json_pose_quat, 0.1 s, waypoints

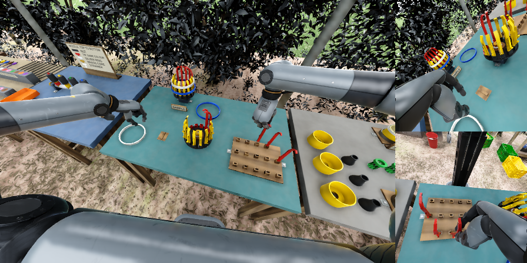R 536 -256 175, 19 -44 -88, -70 57 -44, 0, tips 16 38 123, 24 53 125, 6 43 70, -13 41 62. L 512 331 154, -1 0 -100, -84 55 0, 10, tips 17 -27 124, 25 -65 125, 6 -44 75, -13 -40 66. Base. Camera 124 8 620, 61 7 -79, 11 -99 0
{"right": {"position": [0.536, -0.256, 0.175], "rotation": [0.001, 0.395, -0.885, 0.248], "gripper": 0.000, "thumb": [0.016, 0.038, 0.123], "index": [0.024, 0.053, 0.125], "middle": [0.006, 0.043, 0.070], "ring": [-0.013, 0.041, 0.062]}, "left": {"position": [0.512, 0.331, 0.154], "rotation": [0.003, 0.474, -0.880, 0.000], "gripper": 0.010, "thumb": [0.017, -0.027, 0.124], "index": [0.025, -0.065, 0.125], "middle": [0.006, -0.044, 0.075], "ring": [-0.013, -0.040, 0.066]}, "base": [0.000, 0.000, 0.000]}

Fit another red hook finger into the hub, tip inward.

{"right": {"position": [0.554, -0.126, 0.303], "gripper": 0.001, "thumb": [0.019, 0.046, 0.121], "index": [0.023, 0.044, 0.122], "middle": [0.006, 0.043, 0.065], "ring": [-0.013, 0.042, 0.057]}, "left": {"position": [0.512, 0.331, 0.153], "gripper": 0.009, "middle": [0.006, -0.044, 0.073]}}
